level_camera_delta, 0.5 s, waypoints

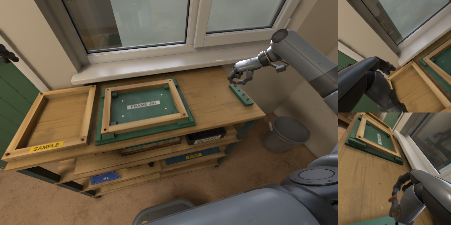R 327 411 532, -5 100 2, -94 -5 35, 0, tips 17 35 107, 25 55 108, 6 44 66, -13 41 58. L -428 182 292, 0 100 0, 24 0 -97, 96, tips 17 13 122, 29 -106 123, 6 -107 125, -18 -107 121. Base. Head -14 50. Camera 488, 0 77 64, 100 0 0

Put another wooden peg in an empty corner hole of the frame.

R387502453499498501500t501505498i500495498m500501498r500501499 L500500500 B500500500
